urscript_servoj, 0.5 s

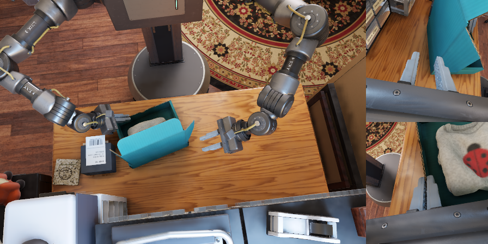R joints 92 48 -110 105 -40 29 -132, 483 -178 59, -19 68 -71, 96 27 0, 3. L joints 109 33 -123 82 -11 42 -97, 661 113 214, 6 -82 -57, -100 -7 -1, 28. Torso joints 628. Base. Camera 862 39 1160, -29 1 -96, 12 99 -3
servoj([1.6118, 0.8462, -1.9169, 1.8390, -0.6967, 0.5131, -2.3046]) # right
rq_move(249) # right
servoj([1.9056, 0.5811, -2.1472, 1.4246, -0.1834, 0.7248, -1.6845]) # left
rq_move(191) # left
set_torso([0.628])
set_base([0.000, 0.000, 0.0000])

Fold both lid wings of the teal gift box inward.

servoj([1.5818, 0.8675, -1.8838, 1.9130, -0.6588, 0.4134, -2.2012]) # right
rq_move(244) # right
set_base([0.000, 0.000, 0.0003])
